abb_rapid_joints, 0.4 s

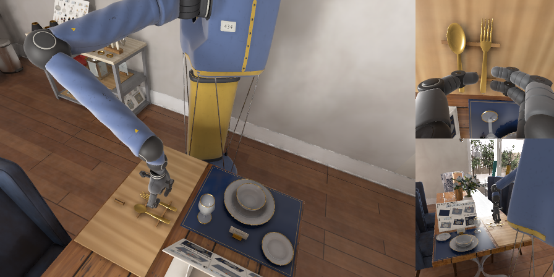R joints 79 57 -116 107 -57 -16 -9, 607 -390 824, 0 0 -100, -83 56 0, 22, tips 0 -23 159, 15 21 160, -15 22 160. Torso joints 887. Camera 1159 -369 1758, -68 20 -70, 18 98 10
MoveAbsJ [79.4,56.6,-116.4,107.2,-57.3,-15.7,-8.7], vmax, fine, tool0;
g_MoveTo 22.1;
Set_thumb [0.0,-23.2,158.5];
Set_index [15.2,21.1,159.6];
Set_middle [-15.2,21.7,159.6];
Set_torso [886.9];

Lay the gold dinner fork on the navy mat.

MoveAbsJ [76.4,55.3,-117.5,103.9,-53.4,-16.4,-11.0], vmax, fine, tool0;
Set_thumb [0.0,-22.9,158.8];
Set_index [15.2,21.4,159.7];
Set_middle [-15.2,22.1,159.7];
Set_torso [888.7];
